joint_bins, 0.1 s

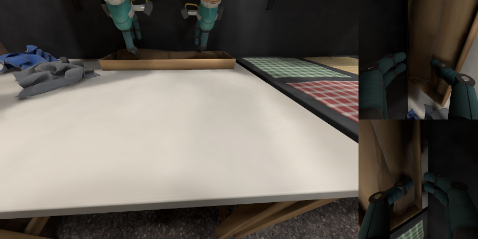R joints 95 38 -62 64 53 -68 50, 746 -116 61, 57 1 -82, 82 0 57, 19, tips 0 -18 145, 12 18 147, -12 18 147. L joints 93 49 -67 89 44 -70 68, 697 127 78, 67 1 -74, -74 -1 -67, 44, tips 0 31 146, 12 -30 147, -12 -30 146. Torso joints 421. Base. Head -3 40. Camera 186 -4 142, 77 -4 -64, -5 -100 0

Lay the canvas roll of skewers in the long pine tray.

127 129 128 133 127 126 131 56 128 127 128 128 128 128 128 128 128 128 128 128 128 128 128 128 90 128 128 128 128 128 128 128 128 128 128 128 128 128 128 128
